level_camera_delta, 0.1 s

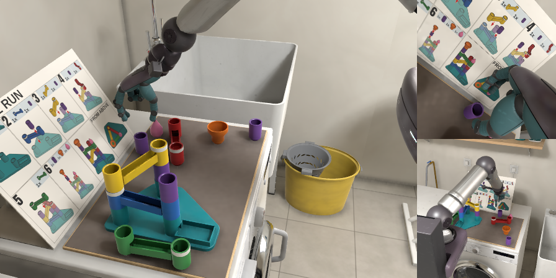R -183 511 842, 1 100 -1, -98 1 18, 55, tips 15 12 124, 23 82 126, 6 82 125, -10 40 66, -22 39 59. Base. Camera 1505, -1 57 82, 100 2 0

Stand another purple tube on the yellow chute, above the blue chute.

R491540527500500501501t500500500m500500500l500500500
